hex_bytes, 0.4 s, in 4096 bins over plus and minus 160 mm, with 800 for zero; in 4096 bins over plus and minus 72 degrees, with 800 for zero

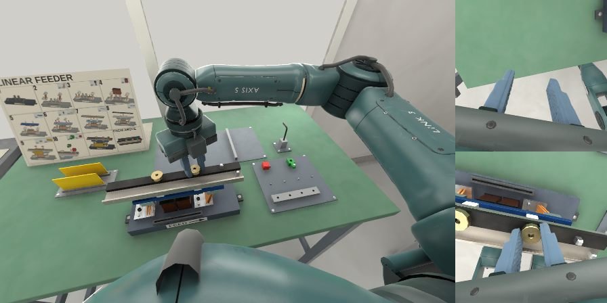R -80 328 271, 0 100 -1, 79 1 61, 25. L -464 259 133, -1 100 1, 97 1 -25, 45. Base. Head -11 45. Camera 492, 0 71 71, 100 0 0

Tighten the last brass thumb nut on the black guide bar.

7FD7FE8028027FBD49DF2800800800800800800966800800800800800
